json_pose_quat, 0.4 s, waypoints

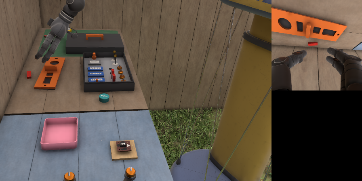R 796 -498 917, 57 -11 -81, 28 96 7, 64, tips 0 -44 177, 15 43 178, -15 43 178. Base. Camera 1038 614 1412, -48 -71 -52, -85 52 7
{"arm": {"position": [0.796, -0.498, 0.917], "rotation": [0.305, 0.147, 0.941, -0.012], "gripper": 0.064, "thumb": [0.000, -0.044, 0.177], "index": [0.015, 0.043, 0.178], "middle": [-0.015, 0.043, 0.178]}, "base": [0.000, 0.000, 0.000]}

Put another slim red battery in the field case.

{"arm": {"position": [0.857, -0.536, 0.865], "rotation": [0.322, 0.187, 0.928, 0.003], "gripper": 0.065}}
